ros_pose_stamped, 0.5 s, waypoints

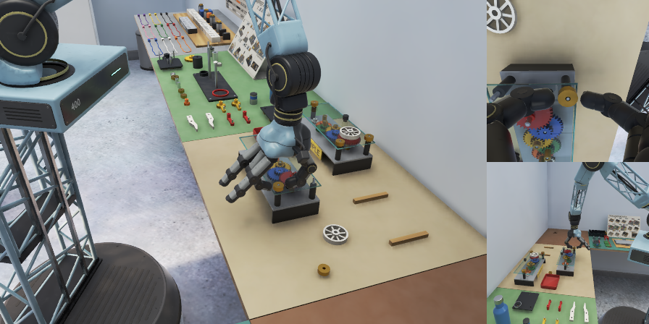R 622 -20 99, -6 -3 -100, -90 -43 6, 31, tips 0 -29 158, 30 122 160, 0 26 160, -30 123 158. Base. Camera 669 -787 666, -14 83 -54, 99 17 0
pose: {position: {x: 0.6222, y: -0.0200, z: 0.0987}, orientation: {x: 0.845, y: -0.534, z: -0.016, w: 0.028}}
gripper: {position: 0.0314}
thumb: {thumb_x: 0.0000, thumb_y: -0.0286, thumb_z: 0.1576}
index: {index_x: 0.0303, index_y: 0.1216, index_z: 0.1598}
middle: {middle_x: 0.0000, middle_y: 0.0261, middle_z: 0.1597}
ring: {ring_x: -0.0303, ring_y: 0.1232, ring_z: 0.1578}
base: {forward: 0.0000, left: 0.0000, turn_left: 0.000}

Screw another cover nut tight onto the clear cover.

pose: {position: {x: 0.6558, y: -0.0647, z: 0.1236}, orientation: {x: 0.967, y: -0.254, z: -0.005, w: 0.032}}
gripper: {position: 0.0334}
thumb: {thumb_x: 0.0000, thumb_y: -0.0296, thumb_z: 0.1576}
index: {index_x: 0.0303, index_y: 0.1252, index_z: 0.1571}
middle: {middle_x: 0.0000, middle_y: 0.0271, middle_z: 0.1597}
ring: {ring_x: -0.0303, ring_y: 0.1239, ring_z: 0.1570}
